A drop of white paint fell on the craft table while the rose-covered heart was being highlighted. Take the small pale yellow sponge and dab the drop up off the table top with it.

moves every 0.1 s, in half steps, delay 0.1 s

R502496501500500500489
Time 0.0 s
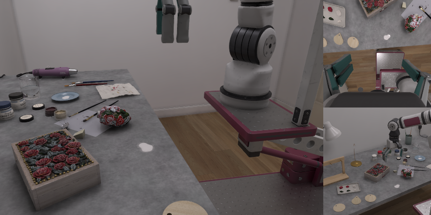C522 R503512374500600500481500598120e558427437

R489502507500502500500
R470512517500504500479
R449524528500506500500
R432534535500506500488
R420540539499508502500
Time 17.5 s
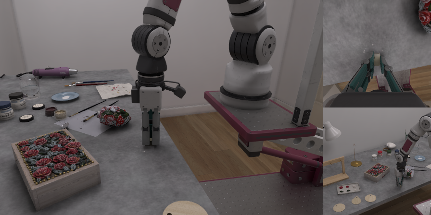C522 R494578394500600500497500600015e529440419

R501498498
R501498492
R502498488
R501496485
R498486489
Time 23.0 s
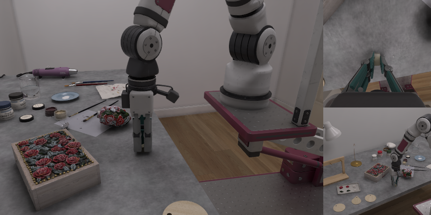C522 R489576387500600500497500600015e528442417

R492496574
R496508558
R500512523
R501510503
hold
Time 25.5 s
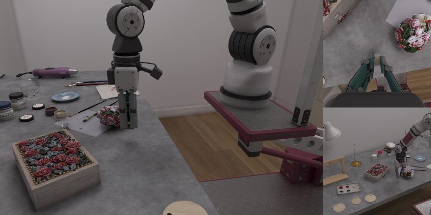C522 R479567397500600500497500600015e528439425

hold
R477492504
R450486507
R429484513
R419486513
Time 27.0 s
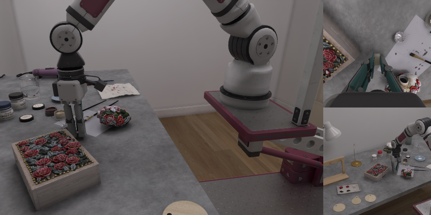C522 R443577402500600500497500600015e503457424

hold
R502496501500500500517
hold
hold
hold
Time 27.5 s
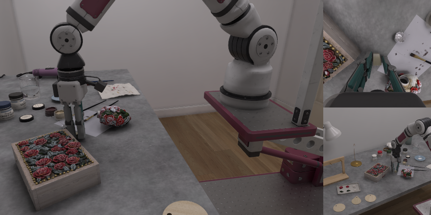C522 R443577402500600500497500600032e503457424

R502492501
R502474501
R502450501
R500426500
R500412500
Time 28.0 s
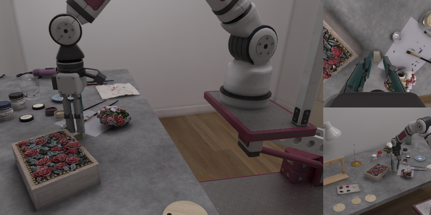C522 R443568402500600500497500600032e507453426

R502418501
R501436503
R501462503
hold
hold
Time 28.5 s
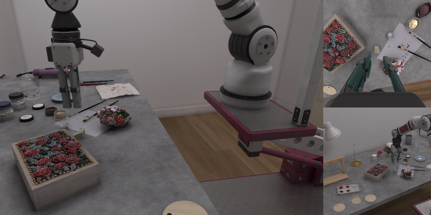C522 R443555402500600500497500600032e513448428

hold
hold
hold
hold
hold
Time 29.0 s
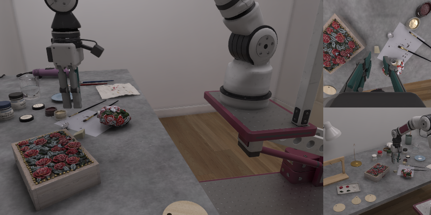C522 R443555402500600500497500600032e513448428

hold
hold
hold
hold
hold
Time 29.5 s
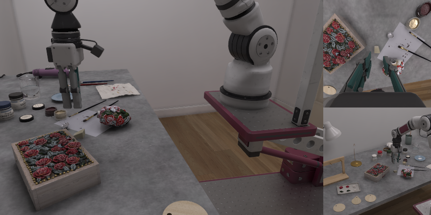C522 R443555402500600500497500600032e513448428

hold
hold
hold
hold
hold
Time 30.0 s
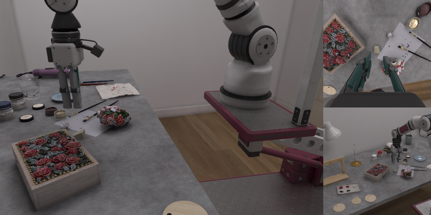C522 R443555402500600500497500600032e513448428

done
